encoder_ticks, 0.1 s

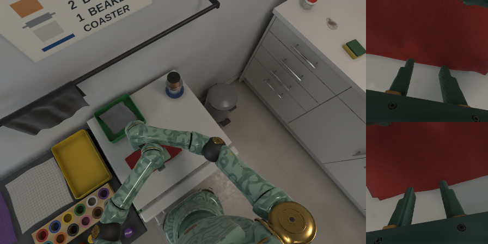R joints 66 4 -59 63 92 -122 -90, 546 -43 902, -1 -1 -100, 1 100 -1, 39. L joints 63 1 -69 82 99 -128 116, 442 -40 906, -1 0 -100, 0 -100 0, 41. Torso joints 354. Base. Camera 307 -72 1795, 25 -18 -95, -58 -82 0
2797,2094,1375,2764,3099,658,1029,39,2761,2062,1264,2983,3177,592,3368,41,354,0,0,2048

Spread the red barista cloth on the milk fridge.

2792,2089,1375,2749,3081,676,1009,40,2758,2059,1265,2975,3168,598,3358,41,354,0,0,2048
